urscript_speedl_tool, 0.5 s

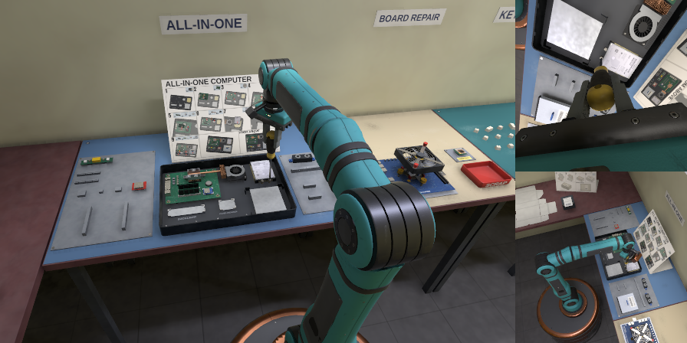R 64 607 855, 0 100 0, -77 0 64, 31. Camera 786, 2 65 76, 100 -3 0

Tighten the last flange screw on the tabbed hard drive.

speedl(in_tool([-0.005, 0.008, 0.000, 0.00, 0.01, 2.10]), a=5)
rq_move(205)
